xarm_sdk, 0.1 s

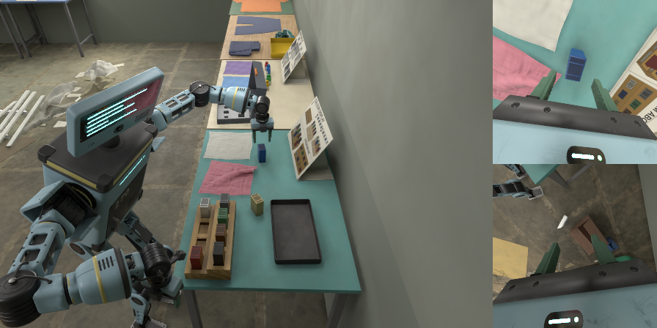R 437 -344 1006, -2 1 -100, 100 -8 -2, 60. L 482 627 938, 0 0 -100, 92 40 0, 68. Base. Camera 833 -764 1975, -23 73 -64, 96 29 -2
right.set_servo_cartesian([436.6, -344.4, 1006.3, -178.6, -0.3, 85.7])
right.set_gripper_position(465)
left.set_servo_cartesian([482.5, 627.2, 937.8, -179.9, 0.2, 113.7])
left.set_gripper_position(523)
base.move(0.0, 0.0, 0.0)

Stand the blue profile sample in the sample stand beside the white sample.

right.set_servo_cartesian([436.4, -344.7, 1006.2, -178.6, -0.3, 85.7])
left.set_servo_cartesian([482.8, 628.0, 926.8, -180.4, -0.1, 113.6])
base.move(0.1, 0.3, 0.0)
